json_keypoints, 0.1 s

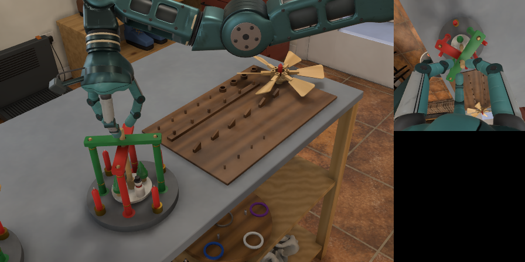R 365 505 217, 0 0 -100, 87 -50 0, 28, tips 0 -22 152, 19 11 152, -20 11 152. Base. Camera -298 685 690, 70 -38 -60, -51 -86 -5
{"arm": {"points": [364.4, 505.8, 337.3, 343.8, 517.2, 217.2, 385.6, 493.2, 217.4], "thumb": [0.0, -22.1, 152.4], "index": [19.5, 11.2, 152.3], "middle": [-19.5, 11.3, 152.4]}, "base": [0.0, 0.0, 0.000]}

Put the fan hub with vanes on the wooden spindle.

{"arm": {"points": [365.4, 503.8, 338.5, 344.4, 516.2, 218.4, 386.9, 491.2, 218.5], "thumb": [0.0, -23.7, 152.4], "index": [19.9, 11.6, 153.2], "middle": [-20.2, 11.8, 153.2]}}
